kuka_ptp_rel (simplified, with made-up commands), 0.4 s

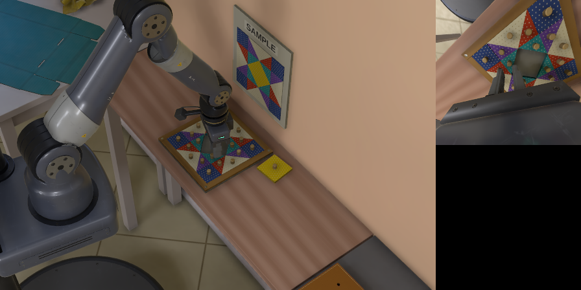R joints -6 49 98 0 33 15, 475 44 50, 1 0 -100, 14 99 0, 20. Torso joints 532. Base. Camera -40 -1082 1496, 28 59 -76, 90 -43 -1

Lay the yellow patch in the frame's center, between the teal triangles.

PTP_REL {A1 5.35, A2 3.09, A3 -10.33, A4 0.26, A5 7.21, A6 -13.03}
GRIP(24.4)
